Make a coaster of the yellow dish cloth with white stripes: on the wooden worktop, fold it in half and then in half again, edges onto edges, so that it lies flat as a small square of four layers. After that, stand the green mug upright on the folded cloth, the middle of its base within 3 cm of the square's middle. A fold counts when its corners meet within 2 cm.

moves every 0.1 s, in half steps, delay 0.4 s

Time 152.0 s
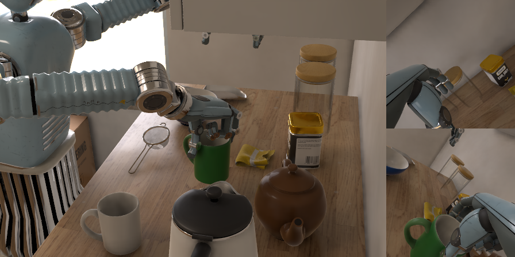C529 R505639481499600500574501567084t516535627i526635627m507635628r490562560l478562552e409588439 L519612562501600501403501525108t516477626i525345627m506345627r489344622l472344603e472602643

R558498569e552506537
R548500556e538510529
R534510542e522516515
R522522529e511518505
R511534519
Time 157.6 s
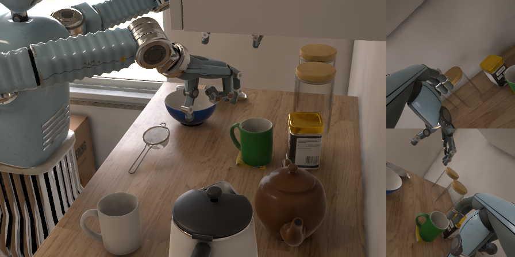C529 R503622489501600500574499567100t517531626i526647627m507648627r491563571l479560563e407581441 L519612562501600501403501526108t516477626i525345627m506345627r489344622l472344603e472602643

R499500504
hold
hold
hold
hold
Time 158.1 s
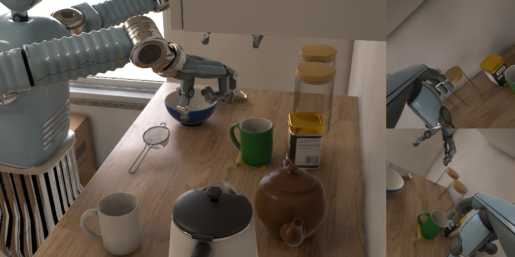C529 R501621487500600500574500567100t517531626i526647627m507648627r491563571l479560563e406581441 L519612562501600501403501525108t516477626i525345627m506345627r489344622l472344603e472602643

hold
hold
hold
hold
hold
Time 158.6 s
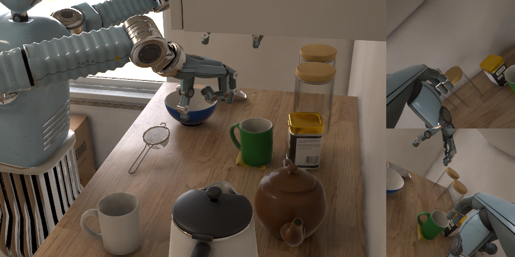C529 R501621487500600500574500567100t517531626i526647627m507648627r491563571l479560563e406581441 L519612562501600501403501526108t516477626i525345627m506345627r489344622l472344603e472602643

done
